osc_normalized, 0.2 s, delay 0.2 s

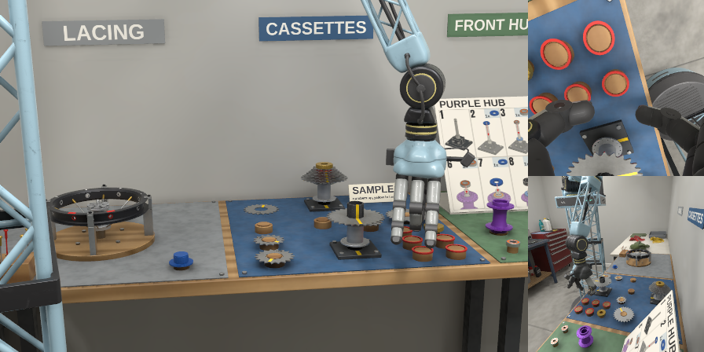R 664 189 71, 0 0 -100, -58 -82 0, 47, tips 0 -37 160, 30 119 162, 0 33 160, -30 122 159. Base. Camera -48 -920 489, 32 92 -24, 94 -33 -2

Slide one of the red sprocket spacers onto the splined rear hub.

[0.016, -0.012, -0.068, -0.001, 0.000, -0.087, 0.39, 0.000, 0.000, 0.000, 0.000, -0.010, 0.008, 0.000, 0.000, 0.000, 0.000, 0.000, 0.000, 0.000, 0.000, 0.000]
